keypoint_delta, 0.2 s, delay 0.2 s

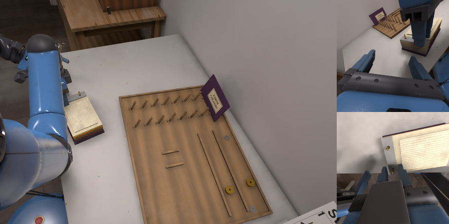R -290 690 517, -1 100 0, 53 1 -85, 32. L -324 677 624, 91 37 -18, -36 49 -79, 94. Base. Camera 758, 9 81 58, 99 -11 0

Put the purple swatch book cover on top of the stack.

R527467493491496511498502516 L494495497 B500500500
